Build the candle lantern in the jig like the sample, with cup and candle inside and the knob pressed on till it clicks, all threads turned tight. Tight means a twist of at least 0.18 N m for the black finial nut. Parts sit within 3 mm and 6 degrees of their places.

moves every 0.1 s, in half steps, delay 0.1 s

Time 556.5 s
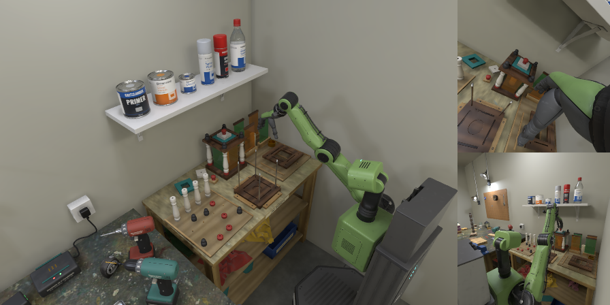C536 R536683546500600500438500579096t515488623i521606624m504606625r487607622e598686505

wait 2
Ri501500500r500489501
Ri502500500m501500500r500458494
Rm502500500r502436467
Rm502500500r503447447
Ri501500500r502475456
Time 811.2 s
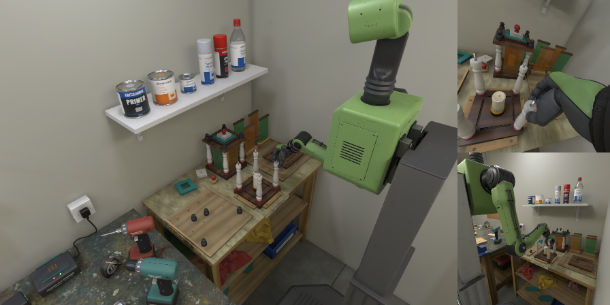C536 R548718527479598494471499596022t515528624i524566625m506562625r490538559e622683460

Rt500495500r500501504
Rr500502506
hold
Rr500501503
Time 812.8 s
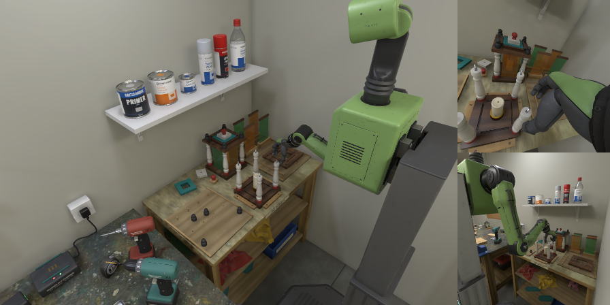C536 R547708528478598495473499596063t515508624i524586625m506586625r490540566e621682463

R476454581505526520500
R475466597505528524500
R477470601505528526500
R483470601505528526500
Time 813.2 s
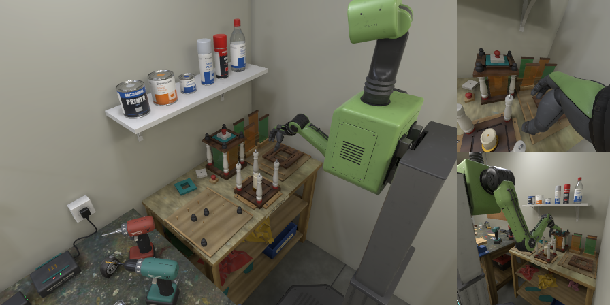C536 R542697543466594503491494599064t515508624i524586625m506586625r490540566e617680474

R489470593505526524500
R494476574505520520500
R499482552503514514500
R501490526502508508500
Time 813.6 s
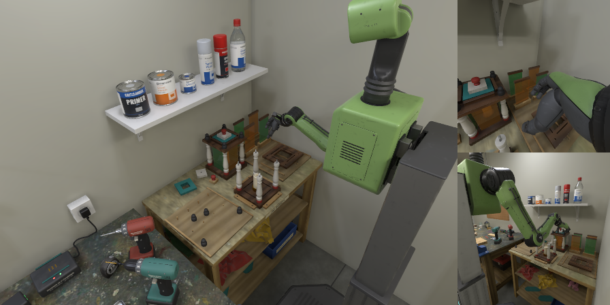C536 R539691564451586514511491599064t515508624i524586625m506586625r490540566e613675486

hold
hold
R502500500
hold
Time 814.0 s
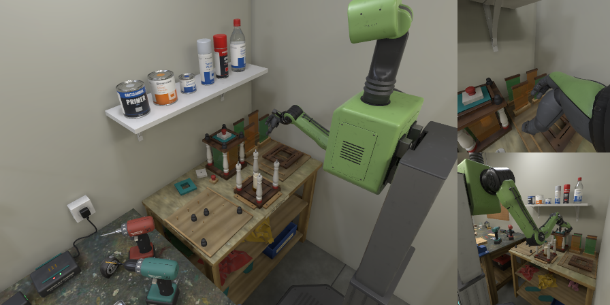C536 R539690566449585515513490599064t515508624i524586625m506586625r490540566e613675487

hold
B500500504
B500500515
B500500531
R496500498 B500500547
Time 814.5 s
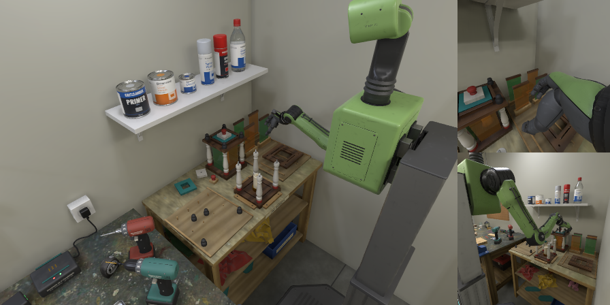C536 R535690564449585514511490599064t515508624i524586625m506586625r490540566e610675487

R494500498 B500500559
B500500567
B500500571
R500500498500500500500 B500500571
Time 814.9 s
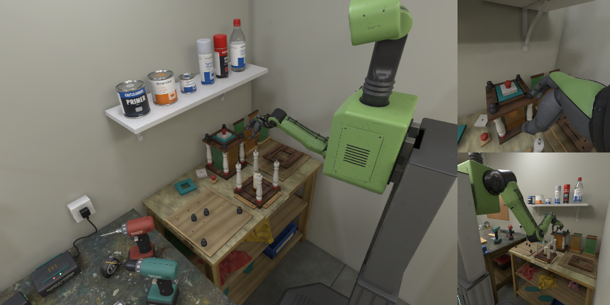C536 R511690554447585506496490599064t515508624i524586625m506586625r490540566e598675488

B500500567
B500500559
B500500547
R502498500 B500500533
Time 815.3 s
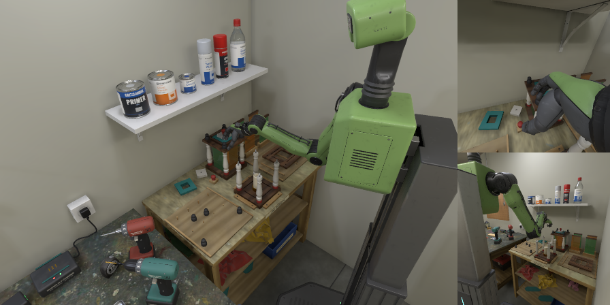C536 R483690534447585495476491597064t515508624i524586625m506586625r490540566e581675487

R502498502 B500500516
R504500502
hold
R502500500500500500500
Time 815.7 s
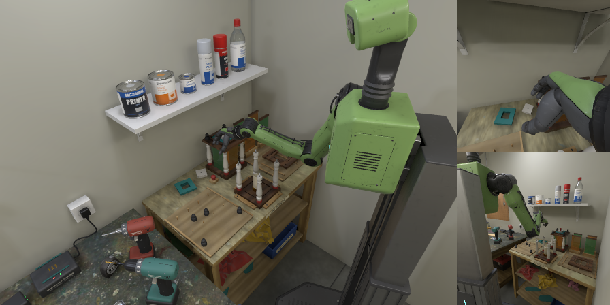C536 R475690527448585492470490595064t515508624i524586625m506586625r490540566e576674486

hold
hold
hold
R500504500
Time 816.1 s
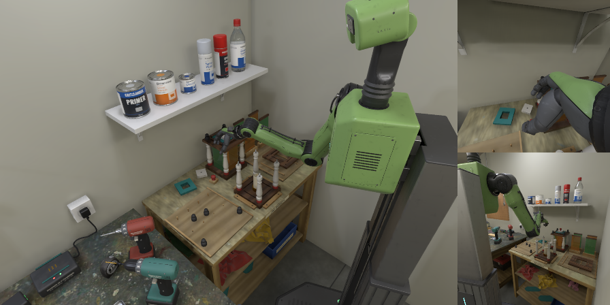C536 R476690527448585493471490595064t515508624i524586625m506586625r490540566e577675487

R500518500e500518500
R500534500e500536500
R500546500e500546500
R500552500e502546498
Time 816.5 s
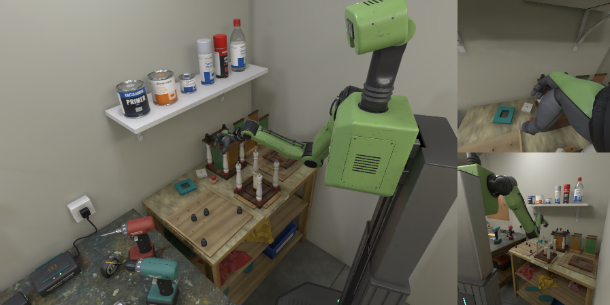C536 R476694527448585492471490595064t515508624i524586625m506586625r490540566e577678486

R500554498e502546498
R500548498e500546498
R500544498e500544500
R500542500e500544500
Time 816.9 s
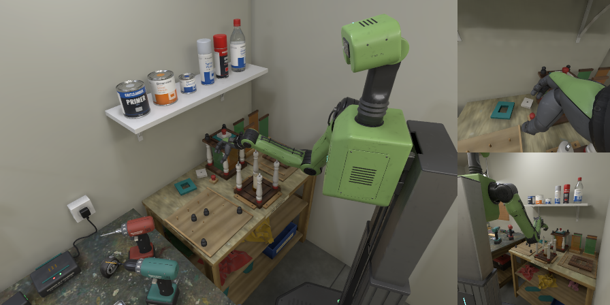C536 R476705527448585492470491595064t515508624i524586625m506586625r490540566e577688486

R498542500e500544500
R498544500e498544500
R500538500e498544500
R500526500e498536502
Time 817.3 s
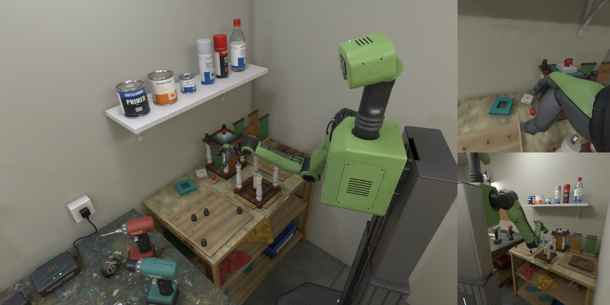C536 R476714527448585492470491595064t515508624i524586625m506586625r490540566e577697486

hold
hold
hold
hold
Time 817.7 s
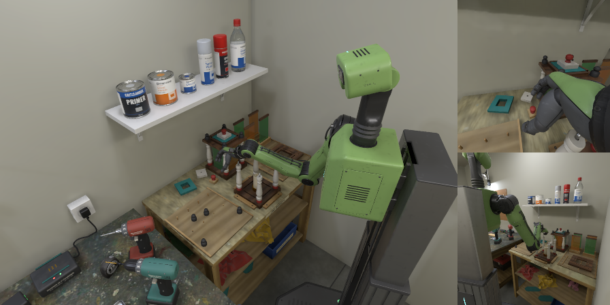C536 R476717527448585493471490595064t515508624i524586625m506586625r490540566e577702487

hold
R506500502496506498500
R510496505490514497500
R519492511482524493500
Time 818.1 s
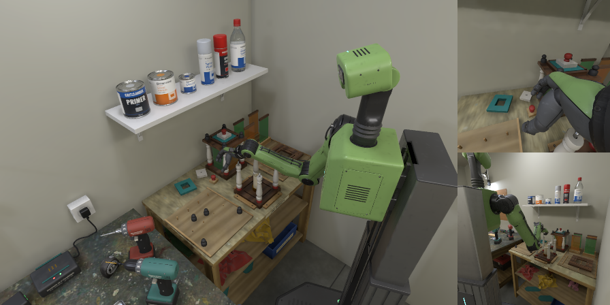C536 R477717528448585492475494597064t515508624i524586625m506586625r490540566e576702487

R525494517477532489500
R533500526477536487500
R540504534479540485500
R546508546481542485500
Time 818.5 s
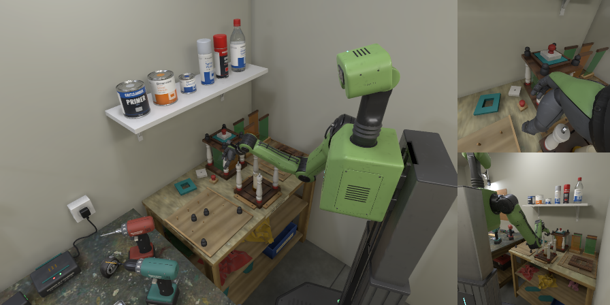C536 R483717532453588490497509600064t515508624i524586625m506586625r490540566e574700490

R549508560485544485500
R556512573489544485500
R560516583493542482500
R565518589497540482500
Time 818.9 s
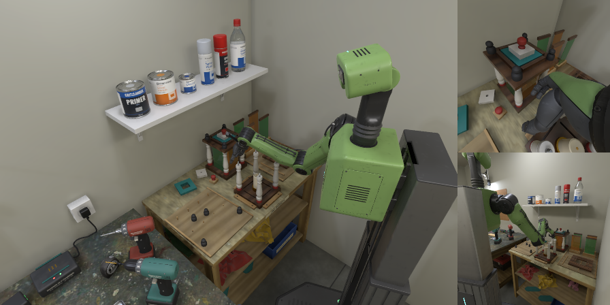C536 R495720547462592496533518593064t515508624i524586625m506586625r490540566e572693499

R567520591497536484500
R568524587499534484500
R574532580499532484500
R580536572499530484500
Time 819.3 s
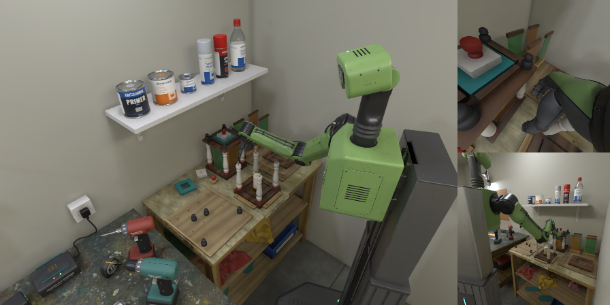C536 R508724564471596502555515582064t515508624i524586625m506586625r490540566e572689505

R583540566497530484500
R587542558497528484500
R591544552495528484500
R594546543495526484500
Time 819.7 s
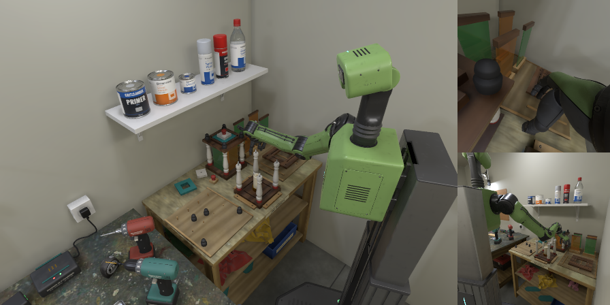C536 R528735578485599505574509566064t515508624i524586625m506586625r490540566e574683511

R598544535495526484500
R597544527495524484500
R593540519493522484500
R575532510495518488500
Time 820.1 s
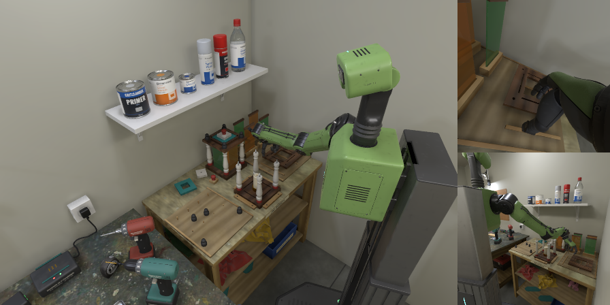C536 R546743584495600502584503554064t515508624i524586625m506586625r490540566e575681513

R552520505498512492500
R528510501498506494500
hold
R500500498
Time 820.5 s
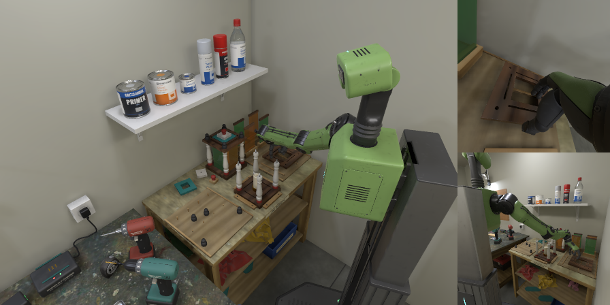C536 R556747585500600500588500547064t515508624i524586625m506586625r490540566e575679515

hold
hold
R498508500500492500500
R498516500500484500500
R498526498498476498500
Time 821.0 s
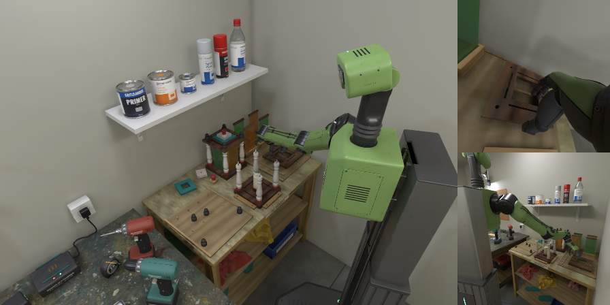C536 R556748585500600500586500550064t515508624i524586625m506586625r490540566e576680514

R498530498498470498500
R498530500500470500500
R500528500500476500500
R500522500500482500500
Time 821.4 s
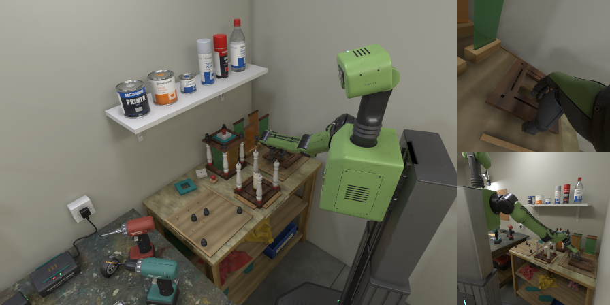C536 R556754585501600499575500566064t515508624i524586625m506586625r490540566e580683512

R498516500500486500500
R498508500
hold
hold
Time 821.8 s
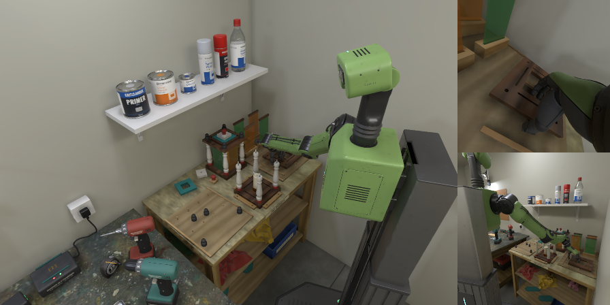C536 R556757585501600499569500572064t515508624i524586625m506586625r490540566e581684511

Rt500506500i500496500m500496500
Ri500495500m500495500
Rt500506500m500495500
Rt500505500i500495500m500495500
Ri500495500m500495500
Rt500504500i500495500m500495500
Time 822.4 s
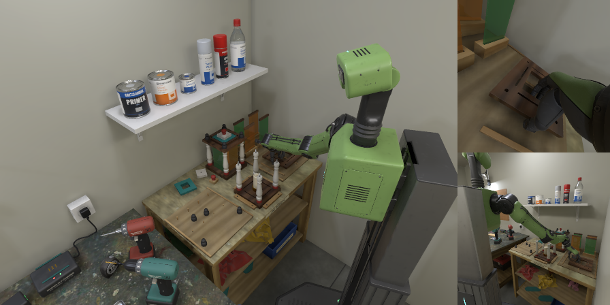C536 R556757585501600499569500572052t515514624i524581625m506581625r490540566e581684511

Rt500504500i500495500m500495500
Rt500499500i500498500m501500500
Rt501513498i499494499m500495499r500500499
Rt502527494i498488498m500489497r500500497
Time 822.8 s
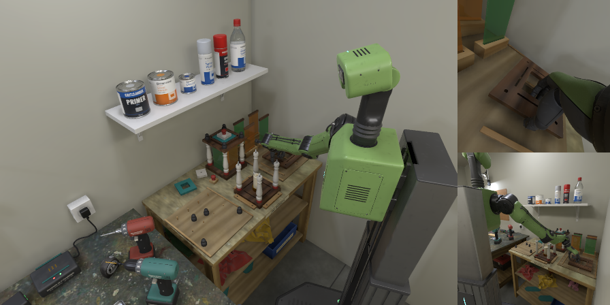C536 R556757585501600499569500572046t515515625i524576626m507577625r490540566e581684511

Rt503537488i498482496m499483494
Rt503535489r500500497
Rt504536488i498480495m499481494r500500497
hold
Rr500500497
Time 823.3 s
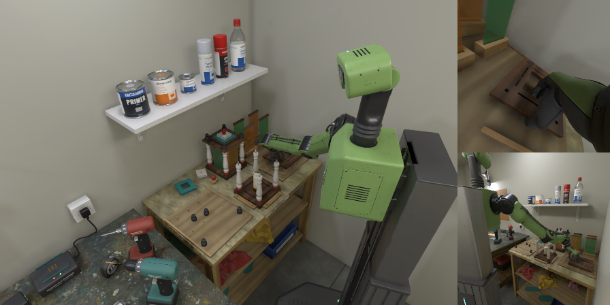C536 R556757585501600499569500572042t515519624i523576625m506576625r490540561e581684511

Rr500498498
hold
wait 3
Rt503536488
hold
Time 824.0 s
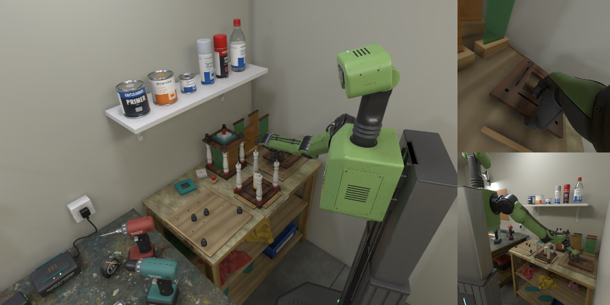C536 R556757585501600499569500572042t515519624i523576625m506576625r490538559e581684511

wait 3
R500492500500506500500
R500482500500514500500
R500466500502524500500
R500456500502532500500
R502456500500530500500
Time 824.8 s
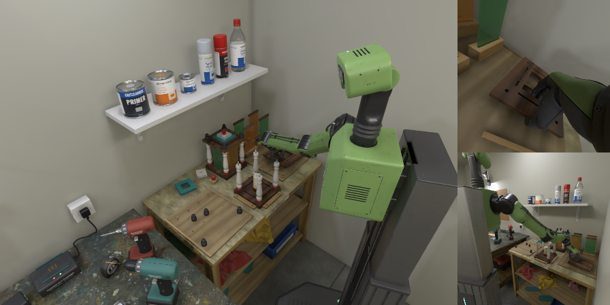C536 R555753585501600499578500563042t514519624i523576625m506576625r490538559e578682513

R502466498500524498500
R502480498500514498500
hold
hold
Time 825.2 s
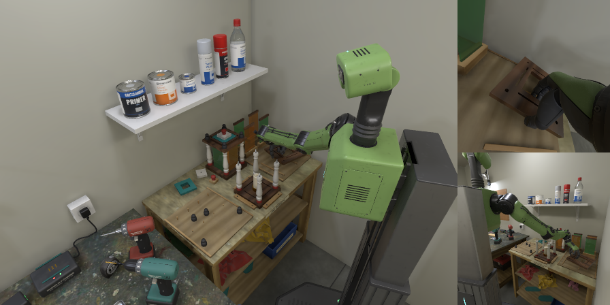C536 R555747585501600499586500551042t514519624i523576625m506576625r490538559e576679514

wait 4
R502496496
hold
hold
R500498500
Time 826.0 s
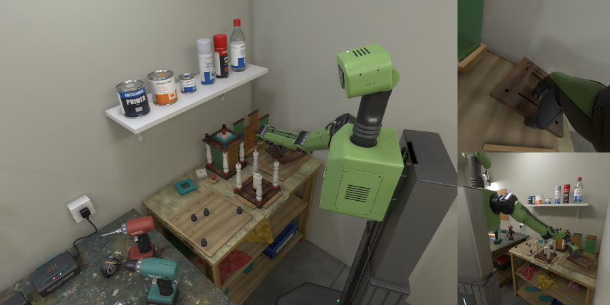C536 R556747585501600499586500551042t514519624i523576625m506576625r490538559e576680514

R500496502
R494478508504496500500
R487456517506492500500
R479430523508488500500
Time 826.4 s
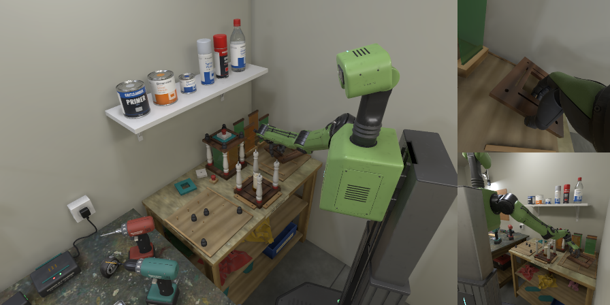C536 R554745587501600500585499552042t514519624i523576625m506576625r490538559e576679515

R473410529508486500500
R467400528510482502500
R463398520510478502500
R456398510510474500500
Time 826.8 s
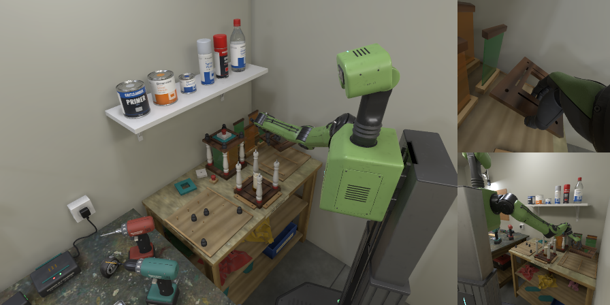C536 R548726593499600506579497562042t514519624i523576625m506576625r490538559e579676518

R452400502510472502500
R443414491508468502500
R437428479508464500500
R434444471506462500500
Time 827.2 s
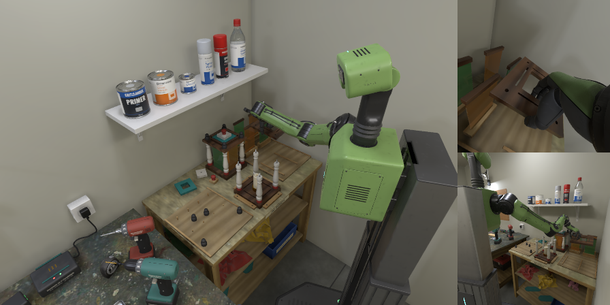C536 R537707593496599512563494577042t514519624i523576625m506576625r490538559e580673520

R434456465506462500500
R436464459504462500500
R436470453504462498500
R437478449504462498500
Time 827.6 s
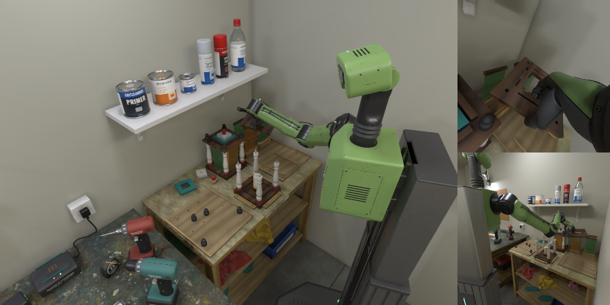C536 R523698585492599513539491592042t514519624i523576625m506576625r490538559e579674519

R439482445504462498500
R441486439504462498500
R443488437504462498500
R447492433504462498500
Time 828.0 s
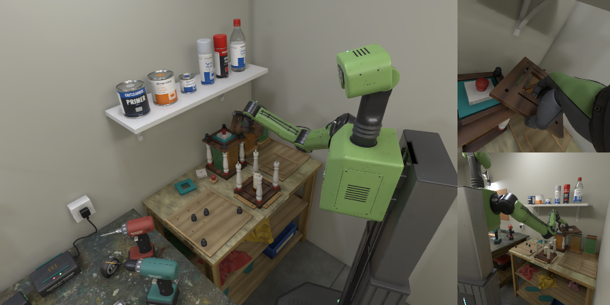C536 R510695573490599513512488599042t514519624i523576625m506576625r490538559e576678515

R448494430504462496500
R452496426504462496500
R456498424504462496500
R460500420504464496500
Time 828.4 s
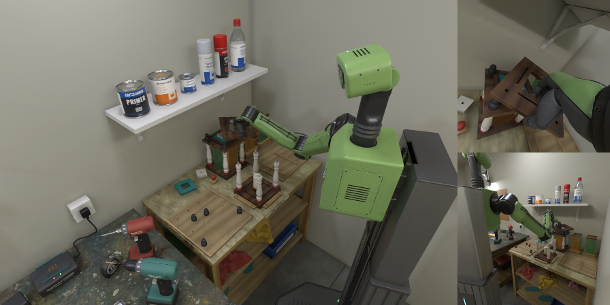C536 R500694558489599512483486598042t514519624i523576625m506576625r490538559e573684510

R464502418502464496500
R466504414504462494500
R470506411504462494500
R475510409502462494500
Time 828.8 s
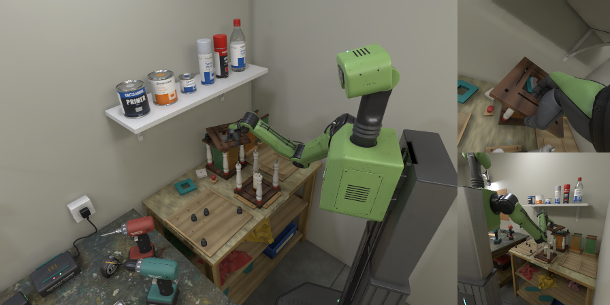C536 R492695539490599511453486587042t514519624i523576625m506576625r490538559e569691500

R481514407502464494500
R487516405502462494500
R491516402502462494500
R495514402502462494500
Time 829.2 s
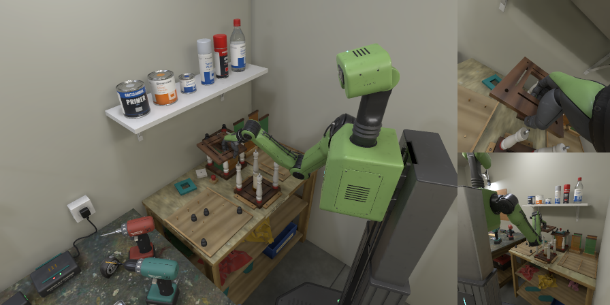C536 R489698522492599510433487573042t514519624i523576625m506576625r490538559e568697492

R497512402500464494500
R501510402500464496500
R503508406502464498500
R506504424502470498500
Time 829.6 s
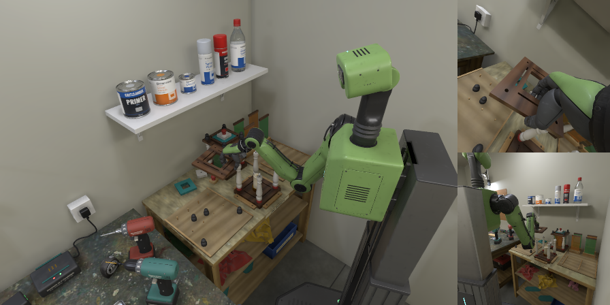C536 R489701501493599508416490553042t514519624i523576625m506576625r490538559e567703478

R505500444502478500500
R503498470
hold
R500498498500500500500
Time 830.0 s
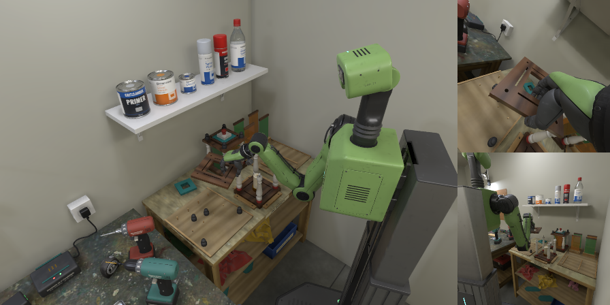C536 R490701492493599508409490541042t514519624i523576625m506576625r490538559e567706468

hold
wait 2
R500498500500500502500
B500500496
B500500485
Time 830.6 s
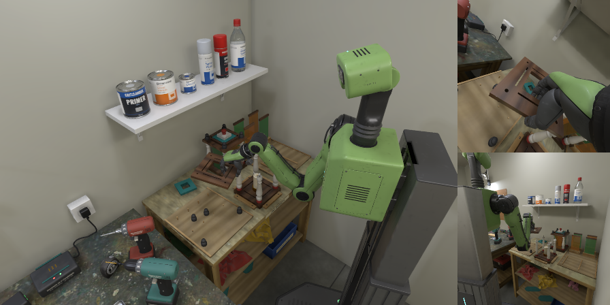C536 R490701492493599508409490540042t514519624i523576625m506576625r490538559e567706468

B500500468
R502498502 B500500452
R504498502500502502500 B500500440
B500500432
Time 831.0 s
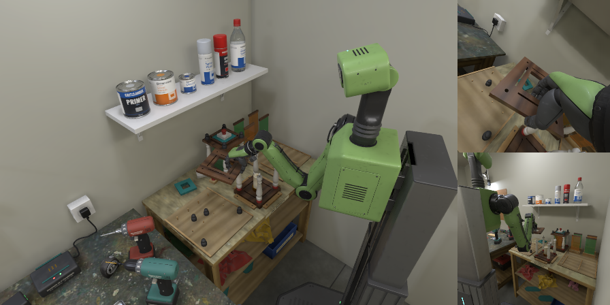C536 R499701502494599509414490550042t514519624i523576625m506576625r490538559e576706471

R502498500 B500500429
B500500430
B500500437
B500500448
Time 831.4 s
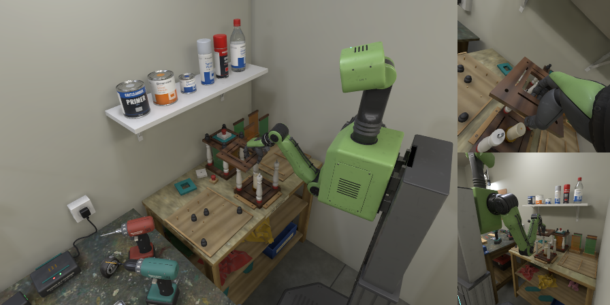C536 R519701518495599510425490565042t514519624i523576625m506576625r490538559e587706473

B500500462
R498498498 B500500478
hold
R496498500
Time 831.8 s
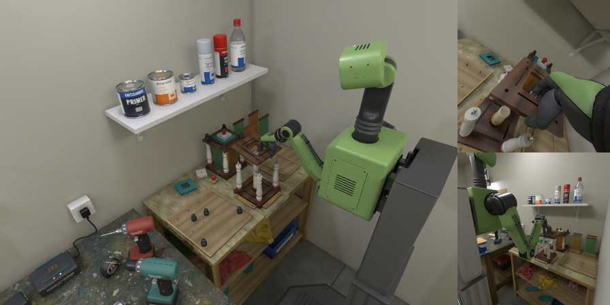C536 R534701526496599510433490574042t514519624i523576625m506576625r490538559e595706474

hold
hold
hold
R499500488500498500500
